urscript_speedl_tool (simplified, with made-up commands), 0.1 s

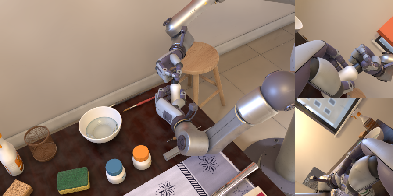R 43 740 819, 31 -2 -95, -95 1 -31, 0, tips 11 47 132, 22 49 131, 6 33 81, -11 28 78. L 40 798 808, 34 20 92, 94 1 -35, 30, tips 21 -29 136, 25 -78 138, 5 -74 137, -14 -70 133. Camera 901, -5 71 70, 100 7 0

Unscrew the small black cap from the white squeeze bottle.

right: speedl(in_tool([0.000, 0.000, 0.000, 0.00, 0.00, 0.00]), a=5)
right: rq_move(236)
right: set_thumb([0.000, 0.000, 0.000])
right: set_index([0.004, 0.020, 0.002])
right: set_middle([0.000, 0.022, 0.062])
right: set_ring([0.001, 0.005, 0.035])
left: speedl(in_tool([0.000, 0.000, 0.000, 0.00, 0.00, 0.00]), a=5)
left: rq_move(218)
left: set_thumb([0.000, 0.000, 0.000])
left: set_index([-0.001, -0.010, -0.001])
left: set_middle([0.000, 0.000, 0.000])
left: set_ring([0.000, 0.000, 0.000])
